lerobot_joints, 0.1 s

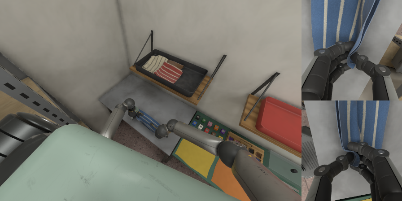R joints 43 5 -96 68 -42 -43 146, 418 83 42, 20 14 -97, 96 -23 17, 0, tips 0 -4 143, 23 2 144, 0 12 148, -23 2 144. L joints 3 8 12 75 -32 -72 14, 480 328 42, 9 -2 -100, -99 9 -10, 0, tips 0 6 143, 23 -3 144, 0 -12 147, -23 -2 144. Torso joints 937. Base. Head 23 54. Camera 122 30 913, 53 22 -82, 39 -92 0
{"right_j1.pos": 43.4, "right_j2.pos": 4.7, "right_j3.pos": -96.3, "right_j4.pos": 68.4, "right_j5.pos": -41.7, "right_j6.pos": -42.6, "right_j7.pos": 146.0, "right_grip.pos": 0, "right_thumb_x.pos": 0.0, "right_thumb_y.pos": -4.4, "right_thumb_z.pos": 142.8, "right_index_x.pos": 23.0, "right_index_y.pos": 1.8, "right_index_z.pos": 143.8, "right_middle_x.pos": 0.0, "right_middle_y.pos": 12.5, "right_middle_z.pos": 147.7, "right_ring_x.pos": -23.0, "right_ring_y.pos": 1.7, "right_ring_z.pos": 144.2, "left_j1.pos": 3.4, "left_j2.pos": 8.0, "left_j3.pos": 11.8, "left_j4.pos": 75.0, "left_j5.pos": -32.3, "left_j6.pos": -72.1, "left_j7.pos": 14.4, "left_grip.pos": 0, "left_thumb_x.pos": 0.0, "left_thumb_y.pos": 6.0, "left_thumb_z.pos": 142.7, "left_index_x.pos": 23.0, "left_index_y.pos": -2.6, "left_index_z.pos": 144.1, "left_middle_x.pos": 0.0, "left_middle_y.pos": -11.7, "left_middle_z.pos": 147.4, "left_ring_x.pos": -23.0, "left_ring_y.pos": -2.3, "left_ring_z.pos": 143.9, "t1.pos": 936.7, "forward.pos": 0.0, "left.pos": 0.0, "turn_left.pos": 0.0, "pan.pos": 22.8, "tilt.pos": 54.4}

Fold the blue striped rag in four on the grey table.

{"right_j1.pos": 42.3, "right_j2.pos": 3.7, "right_j3.pos": -96.3, "right_j4.pos": 67.0, "right_j5.pos": -41.8, "right_j6.pos": -42.5, "right_j7.pos": 145.8, "right_grip.pos": 0, "right_thumb_x.pos": 0.0, "right_thumb_y.pos": 2.7, "right_thumb_z.pos": 138.9, "right_index_x.pos": 23.0, "right_index_y.pos": 1.8, "right_index_z.pos": 143.9, "right_middle_x.pos": 0.0, "right_middle_y.pos": 1.9, "right_middle_z.pos": 144.2, "right_ring_x.pos": -23.0, "right_ring_y.pos": 1.3, "right_ring_z.pos": 144.1, "left_j1.pos": 3.3, "left_j2.pos": 7.9, "left_j3.pos": 12.8, "left_j4.pos": 73.6, "left_j5.pos": -33.0, "left_j6.pos": -72.4, "left_j7.pos": 13.9, "left_grip.pos": 0, "left_thumb_x.pos": 0.0, "left_thumb_y.pos": -1.2, "left_thumb_z.pos": 139.2, "left_index_x.pos": 23.0, "left_index_y.pos": -1.7, "left_index_z.pos": 143.7, "left_middle_x.pos": 0.0, "left_middle_y.pos": -2.5, "left_middle_z.pos": 143.7, "left_ring_x.pos": -23.0, "left_ring_y.pos": -2.0, "left_ring_z.pos": 143.9, "t1.pos": 936.7, "forward.pos": -0.1, "left.pos": 0.1, "turn_left.pos": 0.0, "pan.pos": 22.6, "tilt.pos": 54.3}
